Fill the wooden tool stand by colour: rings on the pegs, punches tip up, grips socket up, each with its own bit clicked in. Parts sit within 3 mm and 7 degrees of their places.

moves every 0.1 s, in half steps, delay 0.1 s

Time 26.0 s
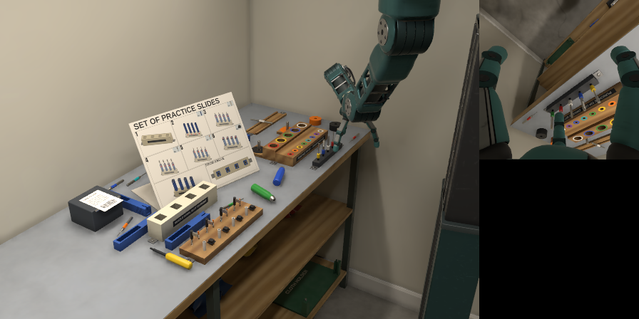C527 R591698664500600500406500534148t500416653i573542653m427542653e583642605

hold
R502502492504498501500t500506500i495497500m505497500
R503508480508496500500t500512500i490494500m510494500
R507518454512494501500t500511500i490494500m510494500
R510528426514492502500t500509500i491495500m509495500
R514534396510492503500t500506500i491495500m509495500
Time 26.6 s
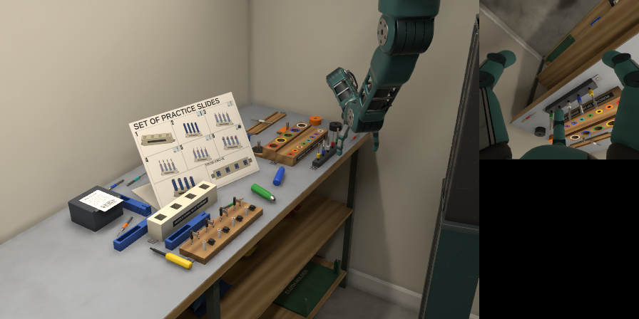C527 R592701658499600506405497531127t500428653i562536653m438536653e584648597

R516534376506492502500t500505500i491495500m509495500
R516530367502492501500t500505500i491495500m509495500
R517524364498492499500t500507500i491495500m509495500
R519520364494492500500t500508500i490494500m510494500
R519516364494490498500t500508500i490494500m510494500
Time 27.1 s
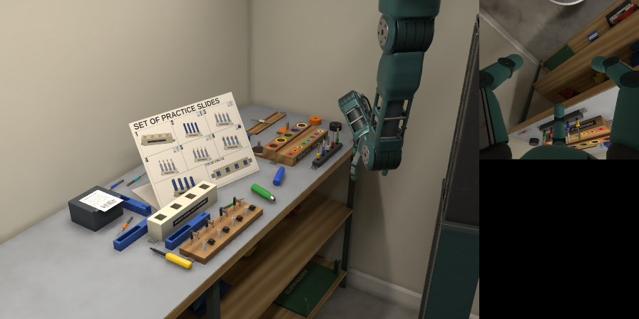C527 R596708626498600509403496524100t500438653i549528653m451528653e588660564

R519514381494488498500t500508500i490494500m510494500
R516512405497488497500t500508500i496498500m504498500
R512510441496492499500t500508500i496498500m504498500
R505506474t500510500
Rt500504499i492496498m508496498
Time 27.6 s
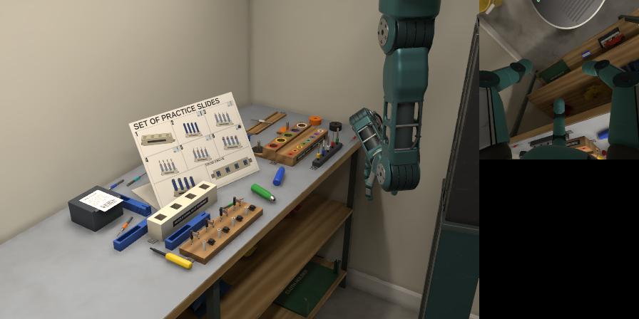C527 R600711602498600506401497515076t500451653i539522653m461522653e592660537

Rt500515497i479488494m521488494
Rt500504499i497498499m503498499
Rt500499501i507504502m493504502
Ri512507503m488507503
hold
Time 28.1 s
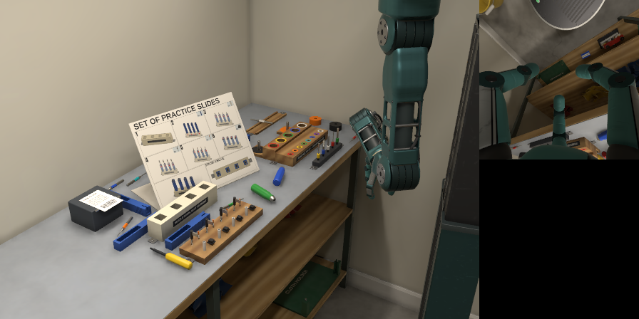C527 R600711602498600505401497515062t500458652i533519652m467519652e592660536

B500500496
B500500489
B500500480
B500500473
B500500466
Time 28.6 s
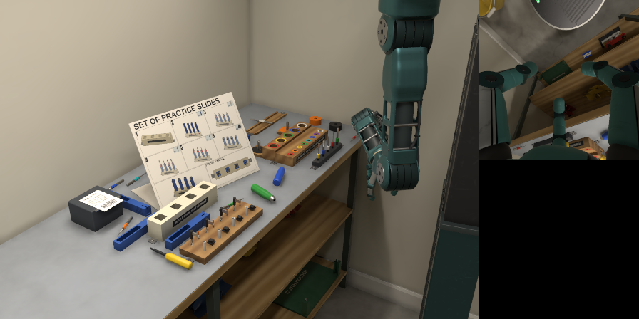C527 R602711602498600505402497519069t500457653i537522653m463522653e592660537

B500500460
B500500454
B500500448
B500500441
B500500435
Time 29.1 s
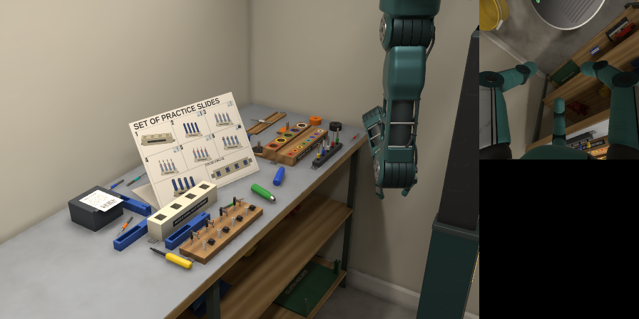C527 R611711602499600506406497534069t500457653i537522653m463522653e591660539

R502500499 B500500431
B500500427
B500500423
B500500419
B500500416
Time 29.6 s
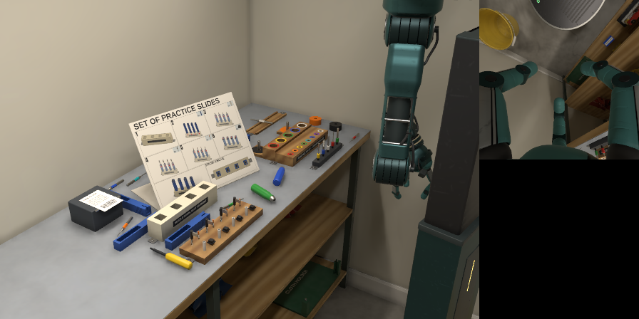C527 R626711600501600506418497557069t500457653i537522653m463522653e590660544

B500500414
B500500412
B500500411
B500500410
B500500410
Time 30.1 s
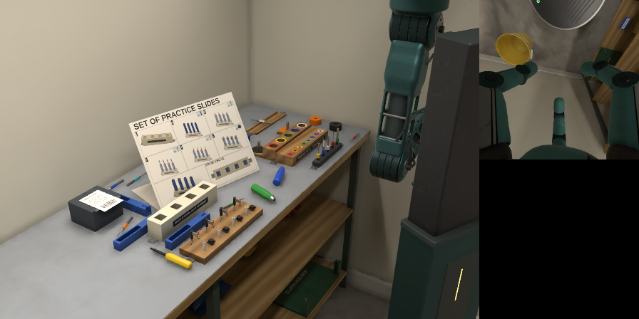C527 R642712592502600505439497580069t500457653i537522653m463522653e590660550

B500500410
B500500411
B500500413
B500500416
B500500419
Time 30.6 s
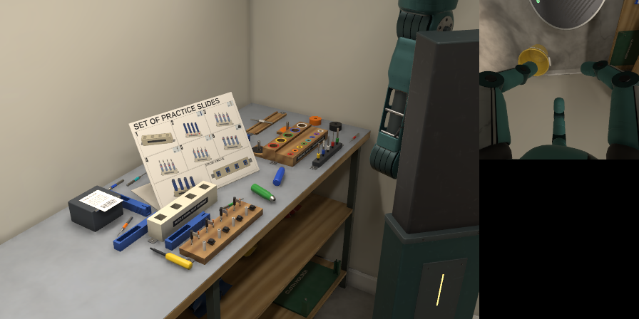C527 R655712579504600504467497594069t500457653i537522653m463522653e593660555

B500500423
B500500427
B500500432
B500500436
B500500442
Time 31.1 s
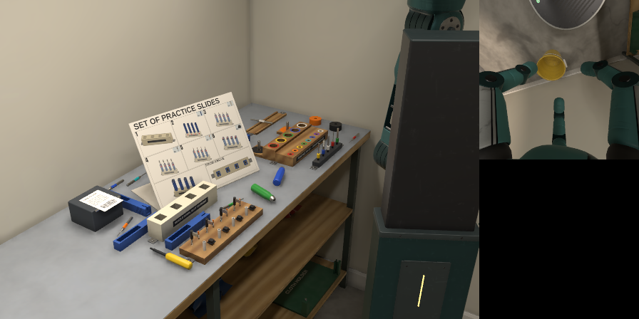C527 R662712566505600503493497600069t500457653i537522653m463522653e596660559

B500500448
B500500455
R499500502 B500500461
B500500468
B500500474
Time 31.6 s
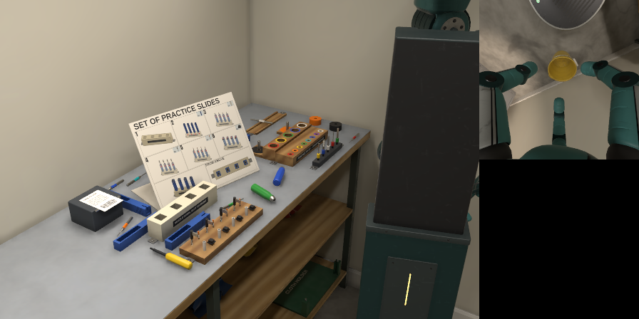C527 R665712557505600502510497599069t500457653i537522653m463522653e599660561

B500500481
B500500489
hold
hold
B500500500
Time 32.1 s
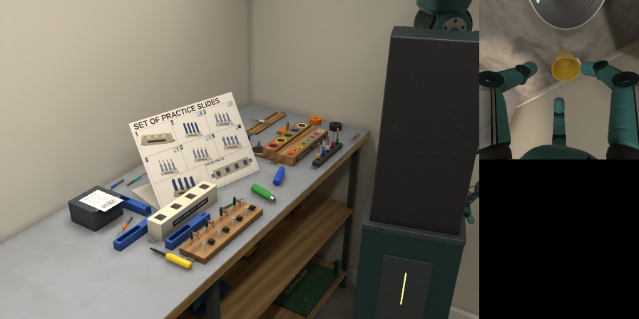C527 R666712554505600502515497599069t500457653i537522653m463522653e600660562

B503500500
B510500500
B520500501
B530500502
B540500503
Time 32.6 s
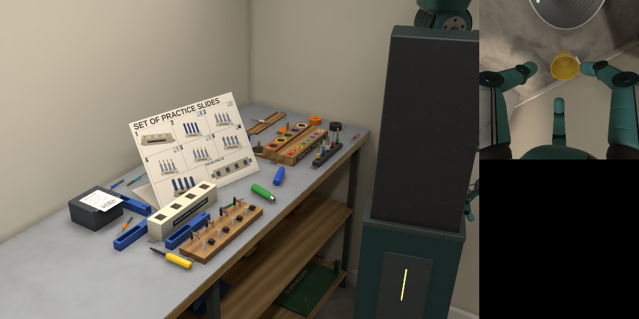C527 R667711558505600502515497599069t500457653i537522653m463522653e601660565

B548500503
B555500503
B561500504
B567500504
B570500504
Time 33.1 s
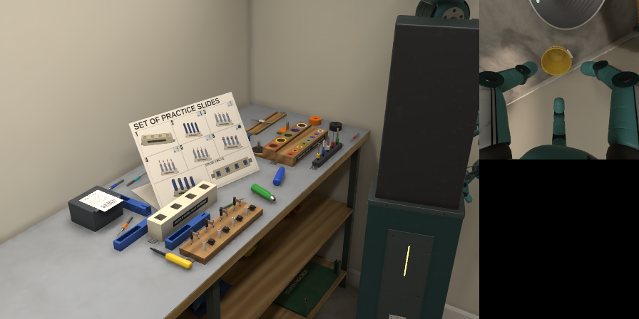C527 R675711581505600502514497599069t500457653i537522653m463522653e609660589

B573500504
B574501505
B574501505
B571500503
B568500501
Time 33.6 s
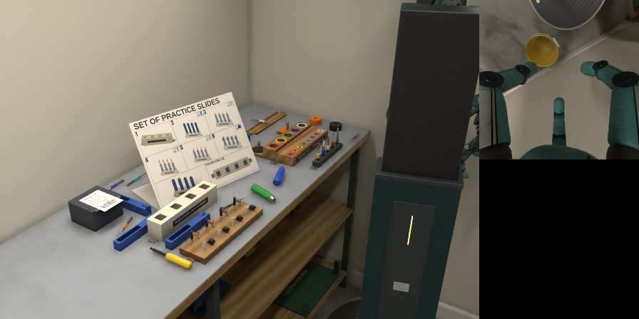C527 R688712622505600502512498599069t500457653i537522653m463522653e621660624

B564500503
B558500504
B551500503
B544500503
B536500503
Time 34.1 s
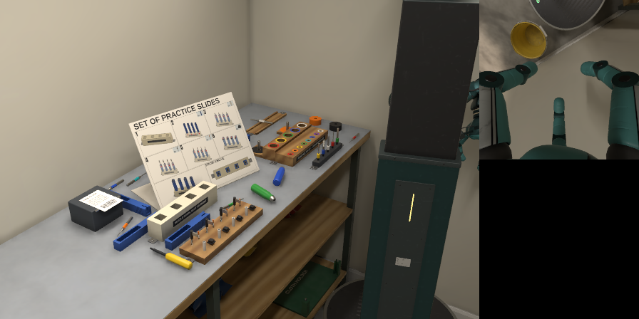C527 R697712651505600502511498599069t500457653i537522653m463522653e630660654

B526500502
B516500501
hold
B501500504
B499500512
